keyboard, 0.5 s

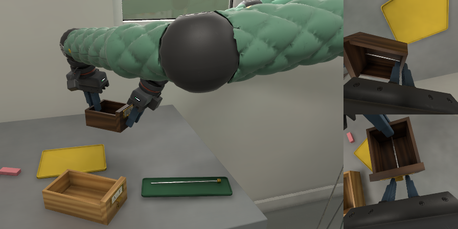R -112 396 861, -42 89 18, 38 0 92, 26. L -233 374 908, 10 97 24, -93 0 38, 8. Camera 517, 0 40 92, 100 -1 0

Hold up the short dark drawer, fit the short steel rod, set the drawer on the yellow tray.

R> d43 r4 s17 L> a2 s2 q1 x7
